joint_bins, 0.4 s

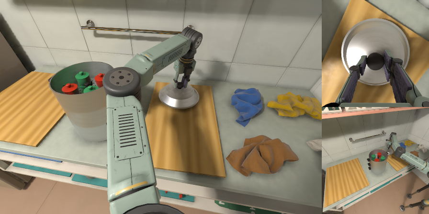R joints -14 100 91 63 90 90 -64, 881 -187 98, 17 5 -98, 27 -96 0, 37. Torso joints 606. Base. Camera 238 -10 560, 72 -9 -69, -12 -99 0

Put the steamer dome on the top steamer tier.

128 141 121 124 120 140 132 50 128 128 128 128
